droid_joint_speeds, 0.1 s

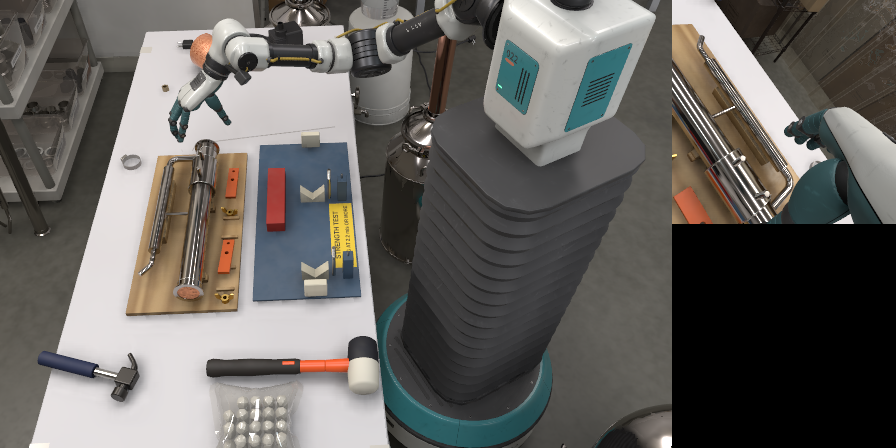R joints 21 43 88 43 -71 -2, 522 -486 941, 0 0 -100, 100 0 0, 96, tips 15 -12 123, 21 106 124, 4 106 125, -13 107 122, -28 104 102. Torso joints 391. Base. Camera 766 631 1870, -31 -58 -76, -88 47 0

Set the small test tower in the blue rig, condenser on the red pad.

[0.00, -0.01, 0.00, -0.01, -0.01, 0.00, 0.00, 0.000, 0.000, 0.000, 0.000, 0.000, 0.000, 0.000, 0.000, 0.000, 0.000, 0.000, 0.000, 0.000, 0.000, 0.000, 0.000, -0.111, -0.013, 0.53]
